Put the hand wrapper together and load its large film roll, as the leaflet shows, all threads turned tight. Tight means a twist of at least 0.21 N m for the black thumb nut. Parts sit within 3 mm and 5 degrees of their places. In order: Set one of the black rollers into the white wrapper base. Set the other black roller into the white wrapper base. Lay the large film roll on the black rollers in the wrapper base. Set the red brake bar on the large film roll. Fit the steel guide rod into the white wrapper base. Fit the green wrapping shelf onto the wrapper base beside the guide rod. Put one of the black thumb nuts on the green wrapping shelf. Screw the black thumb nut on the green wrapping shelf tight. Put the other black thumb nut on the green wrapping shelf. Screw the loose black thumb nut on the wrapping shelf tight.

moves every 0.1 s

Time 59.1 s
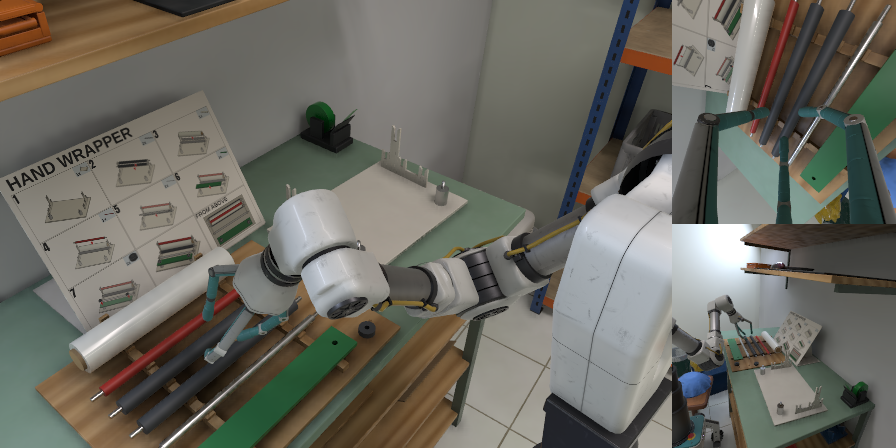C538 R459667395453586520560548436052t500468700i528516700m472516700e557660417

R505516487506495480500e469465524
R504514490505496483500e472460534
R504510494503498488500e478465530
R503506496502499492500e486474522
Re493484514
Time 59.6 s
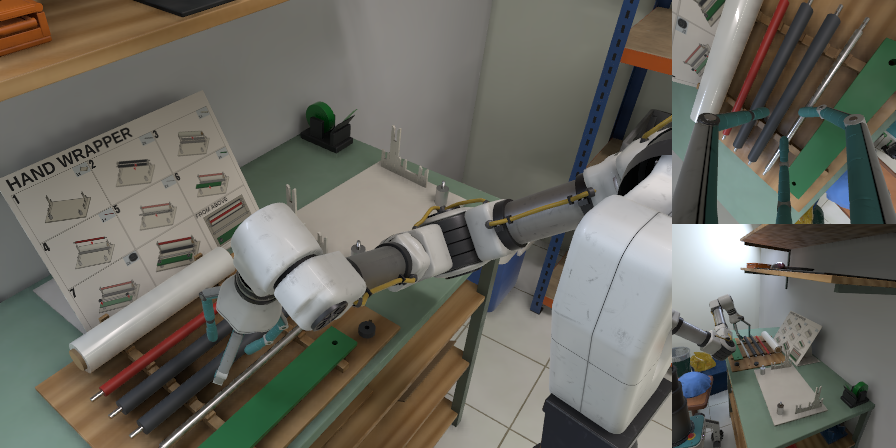C538 R462672392469592524571539442052t500468700i528516700m472516700e547647426

hold
hold
hold
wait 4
R501498498
hold
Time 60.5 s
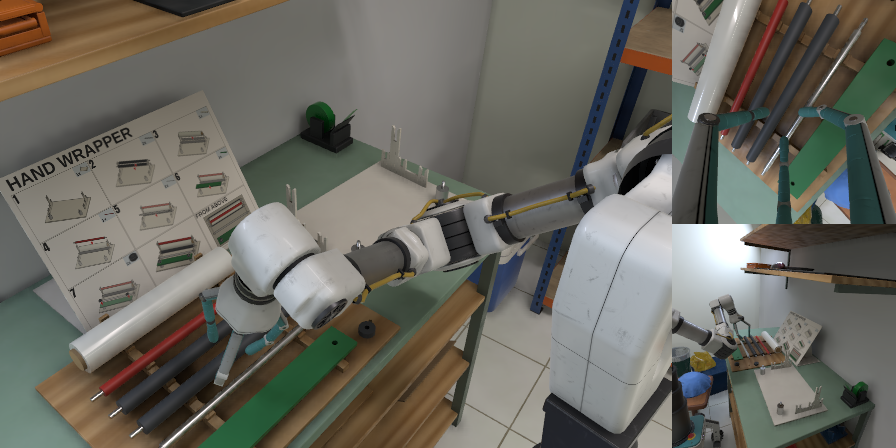C538 R462673392470592524572538442052t500468700i528516700m472516700e546645428

hold
hold
R500501500
R499507506500499500500e503496511
R498514513e505492522
R496522516e506488527
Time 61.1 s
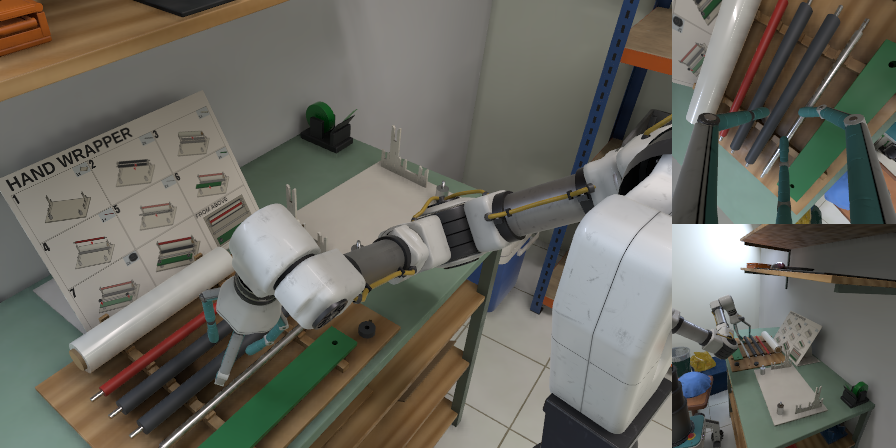C538 R462674393470592524572539442052t500468700i528516700m472516700e547644430

R494528515e505487526
R493528511e505491518
R493525508e504497510
R495517504
R497510502
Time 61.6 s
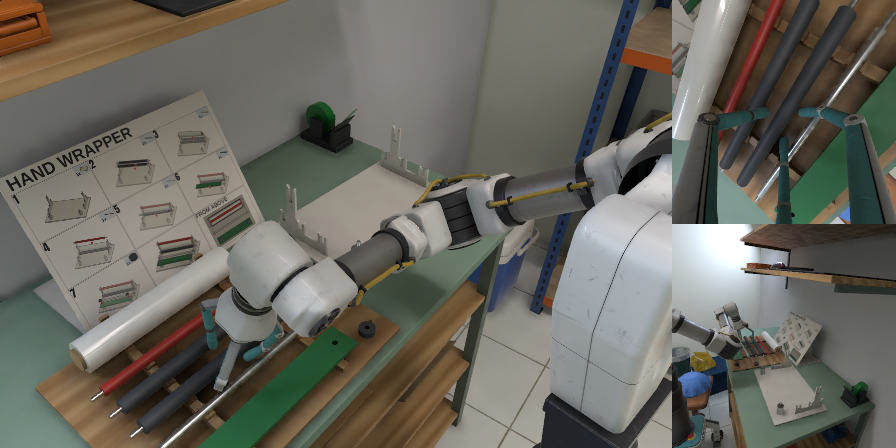C538 R459685398470592524572538442052t500468700i528516700m472516700e549641437

hold
hold
R500500499500500499500
hold
hold
